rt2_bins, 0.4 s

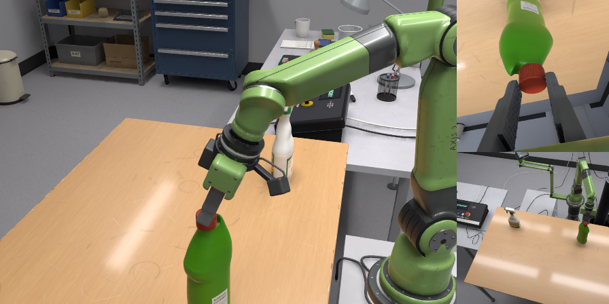R 356 125 1124, 38 0 -93, 0 100 0, 31. Camera 148 740 1612, 23 -84 -50, -96 -26 -1

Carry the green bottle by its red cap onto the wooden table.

0 124 137 108 128 128 128 255
